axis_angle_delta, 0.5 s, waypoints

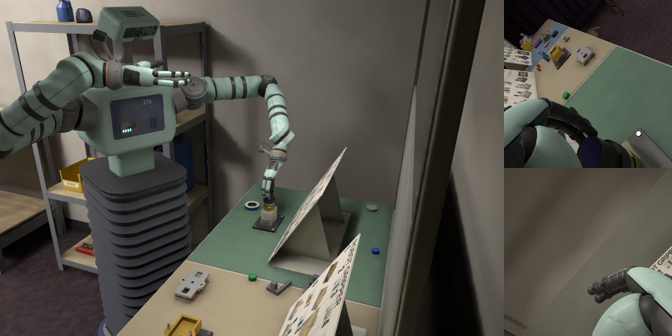R 491 -91 1446, -10 99 5, 97 11 -22, 81, tips 13 -10 103, 18 89 104, 3 90 105. L 400 310 972, 0 2 -100, -49 87 2, 43, tips 14 -11 105, 20 -67 106, 6 -67 106. Base. Camera 1325 -565 1589, -70 60 -38, 65 76 0

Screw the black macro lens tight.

right position: 0.1 -0.1 -0.1; rotation: -0.35 0.35 -0.87 0.3
left position: -0.1 -0.2 0.0; rotation: -0.02 -0.01 1.00 38.8; gripper: 4.4; thumb: 0.0 0.1 0.0; index: 0.0 0.0 0.0; middle: 0.0 0.0 0.0
base: 0.0 0.0 0.0
